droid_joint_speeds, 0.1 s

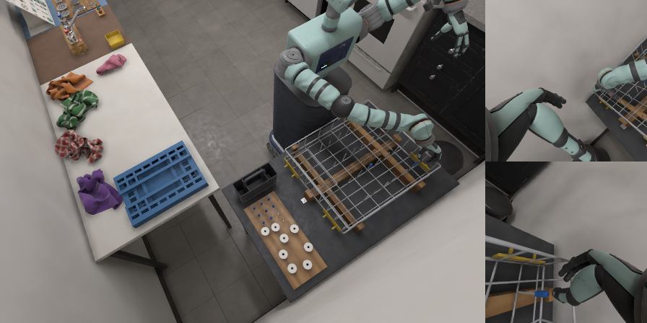R joints 93 14 -73 41 84 -59 17, 687 29 1011, 24 -25 -94, 71 70 0, 20, tips 13 23 104, 20 56 106, 6 56 105. L joints 139 69 -84 98 139 -111 95, 438 154 1366, 0 0 -100, -100 0 0, 81, tips 13 10 103, 18 -89 104, 3 -90 105. Torso joints 277. Base. Camera 773 -806 2101, -42 16 -89, 52 85 -10

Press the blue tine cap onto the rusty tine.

[-0.02, 0.00, -0.01, 0.03, -0.03, 0.01, 0.04, 0.75, 0.000, 0.000, 0.000, 0.000, 0.000, 0.000, 0.000, 0.000, 0.000, -0.01, 0.01, 0.00, 0.00, 0.00, 0.00, -0.01, 0.00, 0.000, 0.000, 0.000, 0.000, 0.000, 0.000, 0.000, 0.000, 0.000, 0.000, 0.000, 0.000, 0.00]
